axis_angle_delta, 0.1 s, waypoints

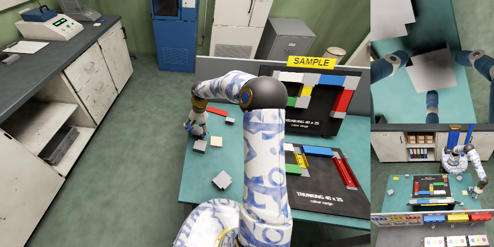R 551 163 889, 0 -1 -100, 76 65 0, 68, tips 0 -42 147, 36 21 147, -36 21 146. Base. Camera 17 161 1553, 65 8 -76, 12 -99 0

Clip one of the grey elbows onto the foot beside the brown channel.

position: 0.0 0.0 0.0; rotation: 0.04 0.04 1.00 0.4; gripper: 6.5; thumb: 0.0 0.3 0.0; index: -0.2 -0.1 0.0; middle: 0.2 -0.1 0.0
base: 0.0 0.0 0.0
